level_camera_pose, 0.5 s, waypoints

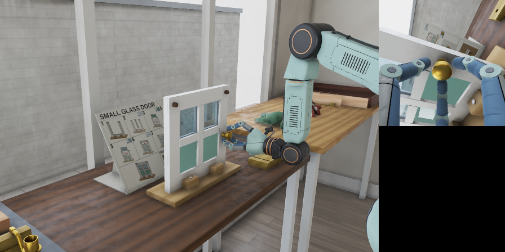R 151 380 1170, -77 0 64, -12 98 -15, 39, tips 0 -28 147, 24 14 147, -23 14 146. Base. Camera 525, 0 28 96, 100 -1 0
R538595543423500564488598485039t500500500i500500500m500500500 B500500500

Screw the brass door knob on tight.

R538595543423500564484597480028t500506500i495498500m504497500 B501500500
